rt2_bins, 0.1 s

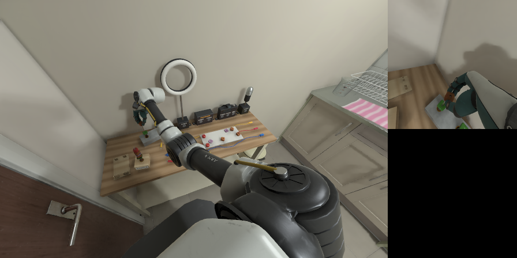R 671 -115 166, -8 24 -97, 93 37 1, 16, tips 17 32 124, 23 63 125, 6 62 124, -10 43 56, -22 42 51. Base. Head -36 47. Camera 53 -49 697, 55 -40 -74, -59 -81 0

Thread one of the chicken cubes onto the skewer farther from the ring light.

0 128 128 126 128 128 128 252 128 128 128 128 128 128 128 128 128 128 128 128 128 128 128 128 128 128 128 128
